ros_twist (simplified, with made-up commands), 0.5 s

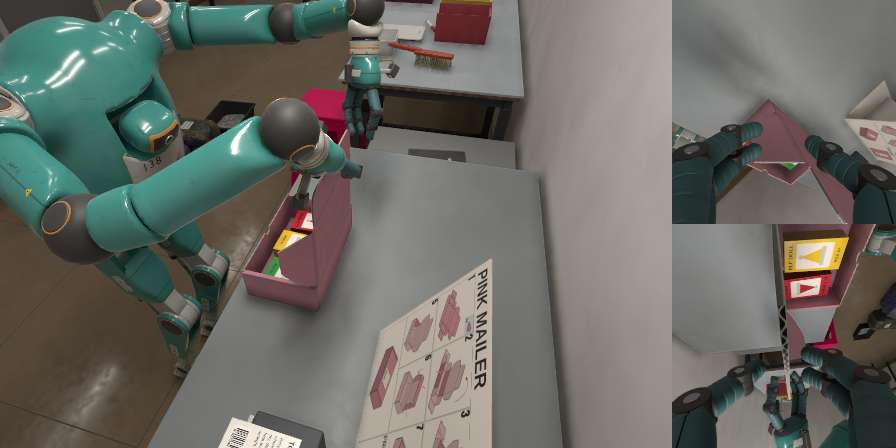R 583 -98 287, -1 66 -75, -100 3 5, 34, tips 0 -27 145, 12 24 147, -12 24 147. L 595 104 247, 7 -34 -94, 66 -69 30, 40, tips 0 29 145, 12 -28 147, -12 -29 147. Base. Camera 762 -645 726, -22 68 -70, 96 27 -3

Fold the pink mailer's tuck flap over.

right_twist: {linear: {x: -0.001, y: 0.000, z: 0.000}, angular: {x: 0.00, y: 0.00, z: 0.00}}
right_gripper: {position: 0.017}
right_thumb: {thumb_x: 0.000, thumb_y: 0.012, thumb_z: 0.000}
right_index: {index_x: 0.000, index_y: -0.019, index_z: 0.000}
right_middle: {middle_x: 0.000, middle_y: -0.015, middle_z: 0.000}
left_twist: {linear: {x: 0.000, y: 0.000, z: 0.000}, angular: {x: 0.00, y: 0.00, z: 0.00}}
left_gripper: {position: 0.044}
left_thumb: {thumb_x: 0.000, thumb_y: 0.000, thumb_z: 0.000}
left_index: {index_x: 0.000, index_y: 0.000, index_z: 0.000}
left_middle: {middle_x: 0.000, middle_y: 0.000, middle_z: 0.000}
cmd_vel: {linear: {x: 0.000, y: 0.000}, angular: {z: 0.000}}
